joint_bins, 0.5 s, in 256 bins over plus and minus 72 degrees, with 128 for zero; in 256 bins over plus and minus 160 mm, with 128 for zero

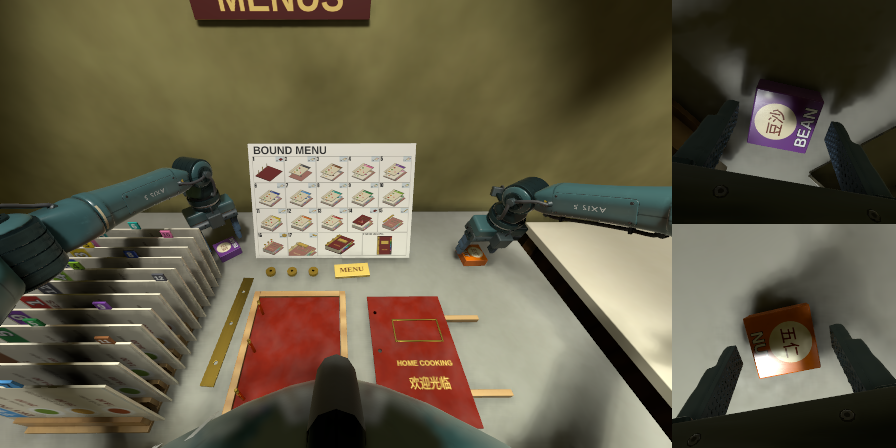R joints 95 51 -123 78 -86 52 -155, 557 -371 91, 22 0 -98, 3 -100 0, 77. L joints 75 36 -85 55 -96 81 -121, 586 309 92, -2 -2 -100, 64 -77 0, 76. Torso joints 443. Base. Head 0 42. Camera 113 0 578, 74 0 -67, 0 -100 0

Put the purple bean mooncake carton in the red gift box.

124 123 125 122 130 123 128 178 124 126 127 124 127 123 127 175 129 128 128 128 128 128
